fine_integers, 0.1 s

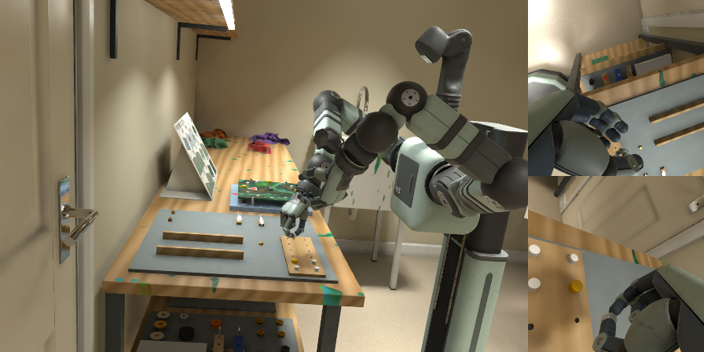R 445 104 67, 1 0 -100, 73 68 1, 2, tips 15 28 90, 15 48 92, 5 38 53, -9 36 47. L 473 336 267, 56 -79 -24, 14 -19 97, 25, tips 12 -21 105, 18 -58 106, 4 -58 106, -10 -58 102. Base. Camera 622 1201 500, -8 -97 -24, -99 5 9
44497,10393,6658,12544,28722,87,238,1502,2767,9014,1536,4751,9181,542,3780,5307,-860,3568,4731,47258,33603,26738,17460,5613,4340,2486,1206,-2054,10459,1791,-5803,10553,380,-5796,10566,-1016,-5837,10240,0,0,0

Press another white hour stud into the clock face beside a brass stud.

45424,6560,8893,12549,28730,64,6,1556,3332,8759,1646,4179,8890,542,3735,5332,-907,3602,4689,47279,33558,26737,17475,5620,4339,2494,1218,-2033,10461,1841,-5761,10552,383,-5803,10562,-1013,-5832,10237,-1,-1,-1
